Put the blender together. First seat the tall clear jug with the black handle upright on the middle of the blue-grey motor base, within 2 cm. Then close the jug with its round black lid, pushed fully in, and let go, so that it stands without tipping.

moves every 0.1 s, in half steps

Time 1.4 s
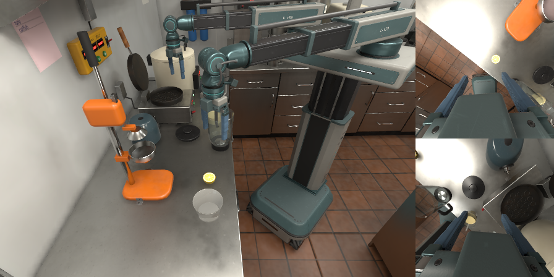C539 R455616529500600500432500573080e481553530 L501616400500600500432500573080e524553412

R504496499 L504496499
R510496499499496502500 L515496496
R518496497497492503500 L533496491497498503500
R532496495495484505500 L562496483495496505500
R545494491493476506500 L589494475494494508500
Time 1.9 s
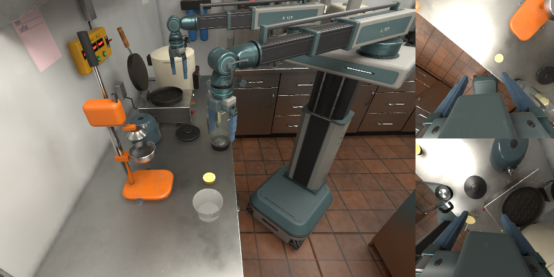C539 R458616528498600498428500569080e485553531 L507616399498600498431500572080e531553412

R554494491490470509500 L603494469492494508500
R555494489488468510500 L607494468490494509500
R554494491490468507500 L605494468490494509500
R553494489490468507500 L607494468490492509500
R553492489487470506500 L605494468492492508500
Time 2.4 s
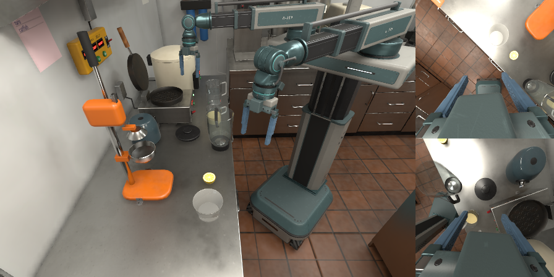C539 R471615526493599487411500546080e501553534 L534615391490599490427500568080e561553411

R555492489487470506500 L605492468490494509500
R554492491489470505500 L605492468490494509500
R554492491488470503500 L605492468490494507500
R554490491486468502500 L607492468490494507500
R553490489486468502500 L605490468490492507500
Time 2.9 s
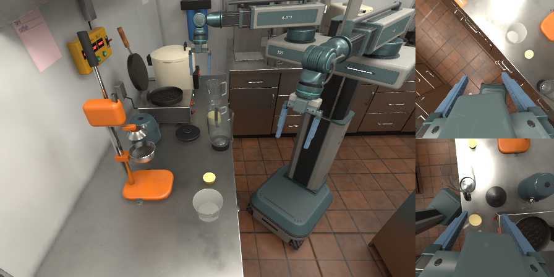C539 R486613523495596473401500517080e514553539 L564613382483597480422500563080e590553412

R551488490486470502500 L605490468490492507500
R554488491486470502500 L605490468490494507500
R554488491488470501500 L605490468490494507500
R551488490487470499500 L600490470491494507500
R542490492489474499500 L585490476491494507500
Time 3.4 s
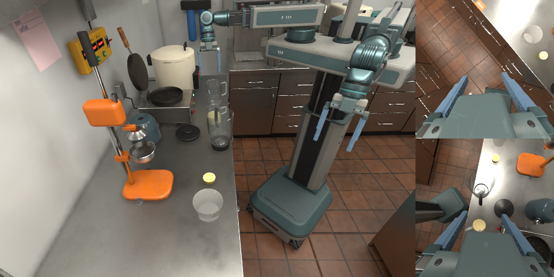C539 R499611520504592462401500490080e522553543 L590611374478593471419499558080e616553413

R530492496493482498500 L562492483493496504500
R518494497496490499500 L535494490
L515498496498498501500
L504498499
hold
R502498501
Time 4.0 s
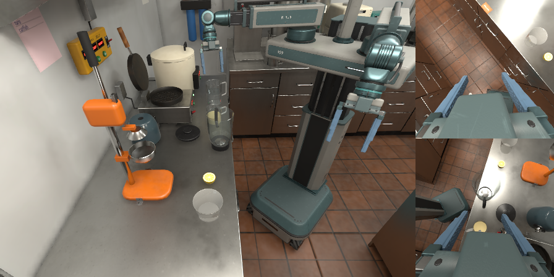C539 R502610520506591460401500483080e523553543 L597610373478592468418500557080e624553413

hold
hold
R504498501 L502498501
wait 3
L502500501
R502504501 L502504501
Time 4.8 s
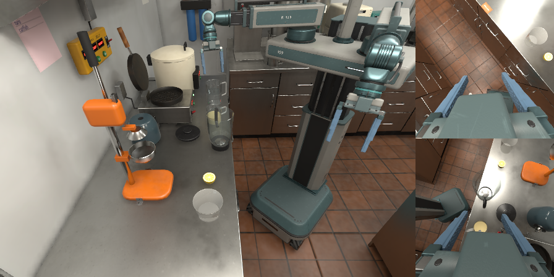C539 R502610520506591460401500484080e524553543 L597610373478592468418500557080e624553414

R502512501e498514501 L502512501e500514500
R502522501e498524501 L502522501e499524498
R500530500e498532501 L502532499e499532498
R500540500e498540499 L502540499e499540498
R502548499e499544498 L502548499e497544497
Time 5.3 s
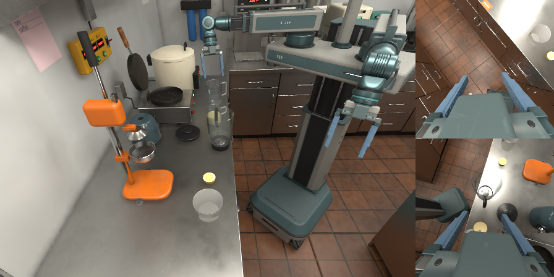C539 R502617520506591460401500484080e524559544 L597617373478592468418500557080e625559414

R502554501e500546494 L502554501e496546493
R502556501e500546494 L502558501e494546493
R502556501e499546496 L501556502e496546495
R502556501e499546498 L500556500e496546495
R501554502e499546498 L502554499e499546496
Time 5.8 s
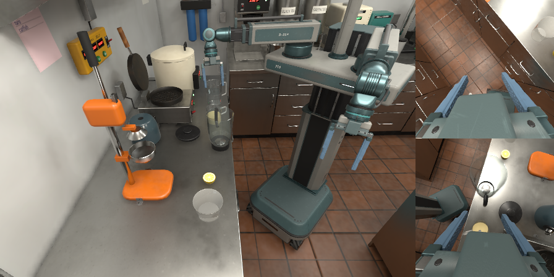C539 R502630520506592461401500484080e524572543 L597630373479593469418500557080e624572413

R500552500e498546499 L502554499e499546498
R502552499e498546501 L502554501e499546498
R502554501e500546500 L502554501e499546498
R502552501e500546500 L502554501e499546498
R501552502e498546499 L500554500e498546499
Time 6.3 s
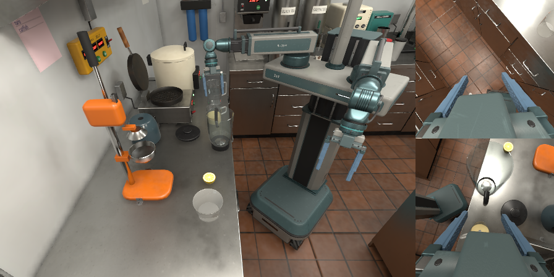C539 R502642520506592461401500484080e524585543 L597643373478593469418500557080e624585413

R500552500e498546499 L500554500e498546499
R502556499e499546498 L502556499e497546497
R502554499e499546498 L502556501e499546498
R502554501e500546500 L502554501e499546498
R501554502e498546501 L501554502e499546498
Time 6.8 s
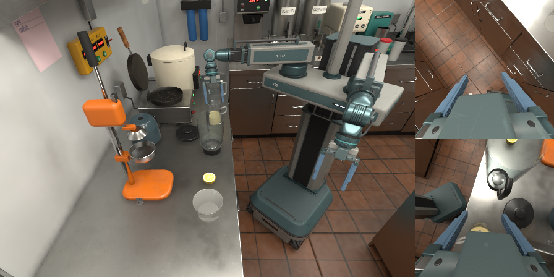C539 R502655520506592461401500484080e524597543 L597655373479593469418500557080e624597413

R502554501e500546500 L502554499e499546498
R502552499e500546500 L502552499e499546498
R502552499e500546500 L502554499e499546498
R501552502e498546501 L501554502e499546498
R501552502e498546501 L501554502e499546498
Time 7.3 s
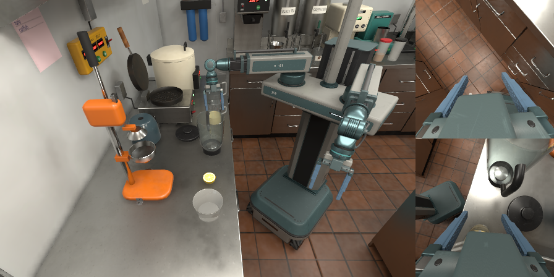C539 R502667520506592461401500484080e524609543 L597668373478593469418500557080e624609413

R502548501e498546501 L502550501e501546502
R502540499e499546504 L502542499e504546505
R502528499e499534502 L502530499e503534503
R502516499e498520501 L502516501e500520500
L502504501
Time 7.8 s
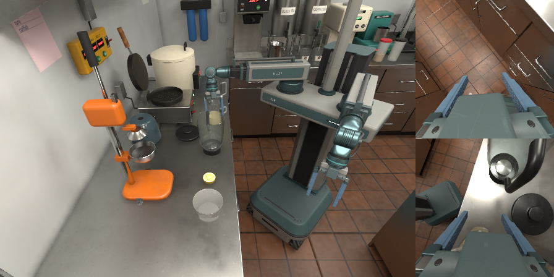C539 R502677520506591459401500484080e524619544 L597677373478592468418500557080e625619414

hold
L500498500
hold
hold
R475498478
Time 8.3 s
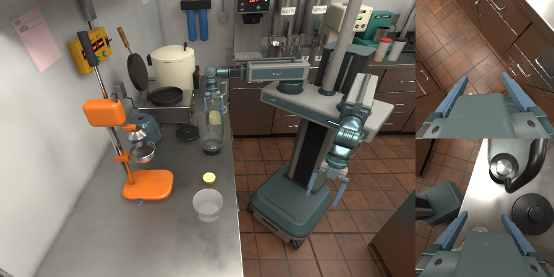C539 R502677520506591460401500484080e524619544 L597677373478592468418500557080e624619414

R450498454500502500500
R439498445
R447498451
R469498469
hold
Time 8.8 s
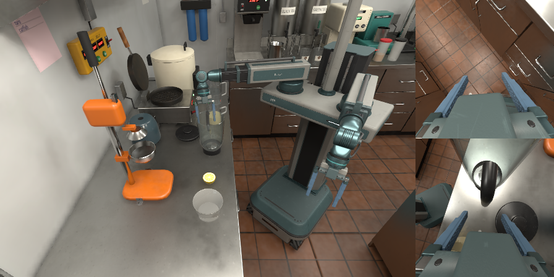C539 R490677509506591460401500484080e512619534 L597677373478592468418500557080e624619414

hold
hold
R504498491500500500460
R504498476
R505498459500502500500
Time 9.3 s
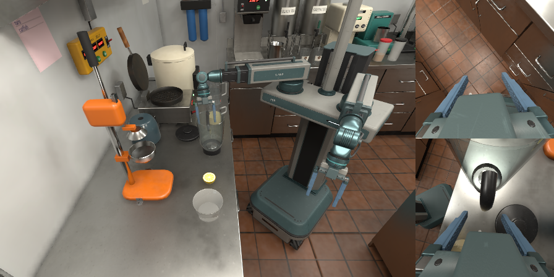C539 R490677506506591460401500484080e512619532 L597677373478592468418500557080e624619414

R508496448
R511496443
R509496443
R506496457498502501500
R506496471
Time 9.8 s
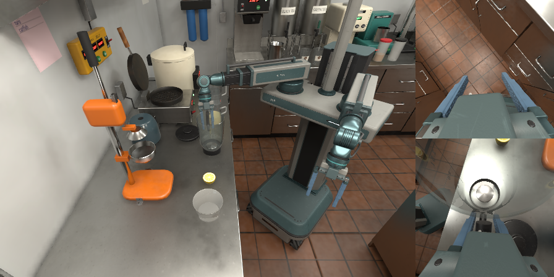C539 R492677492506591459401500486040e514619522 L597677373478592468418500557080e624619414

hold
R503498495
hold
R500498500500500500460
hold
hold
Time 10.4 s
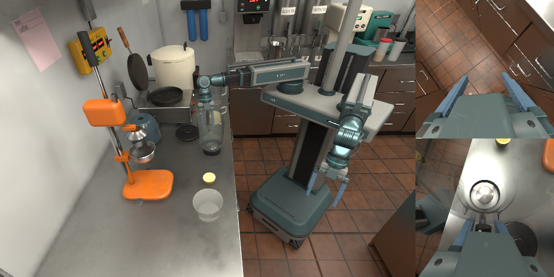C539 R492677491506591460401500486040e514619520 L597677373478592468418500557080e624619414

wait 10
R500498500
hold
hold
hold
R502494499 L502496501
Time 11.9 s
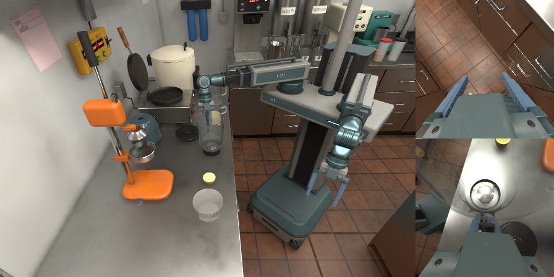C539 R492677491506591459401500486018e514619520 L597677373478592468418500557080e624619414

R502486499e498488501 L502488501e500488500
R502472501e498476501 L502474499e499476498
R502456501e497464505 L502460499e499464498
R502444501e498456509 L502448501e502456501
R502430501496500499500e496454516 L502438501e504454507
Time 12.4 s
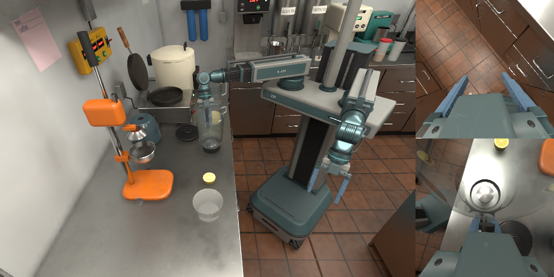C539 R492670491506592461401500486018e514612520 L597670373478592468418500557080e625612414

R502428501496500499500e496454516 L502436501e506454507
R502434501e498454509 L502442501e502454501
R502436499e499454504 L502442501e500454500
R504438499500500500500e499454504 L502444501e500454500
R502436501e500454506 L502442501e501454502
